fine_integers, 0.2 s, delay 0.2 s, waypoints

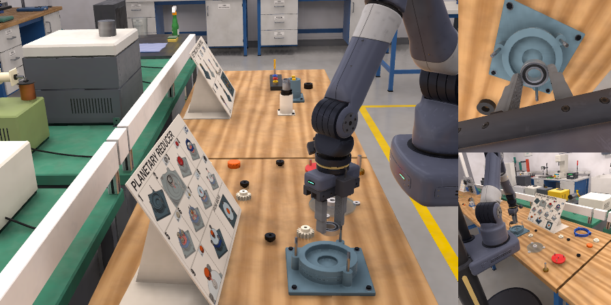R 366 263 115, 0 -1 -100, -80 -61 0, 41. Base. Camera 526 1256 655, 4 -93 -36, -100 -3 -3
36578,26328,11520,28106,-13926,23,4069,0,0,0

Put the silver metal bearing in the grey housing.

36218,27561,6337,28173,-13913,17,3028,-33,-57,-5
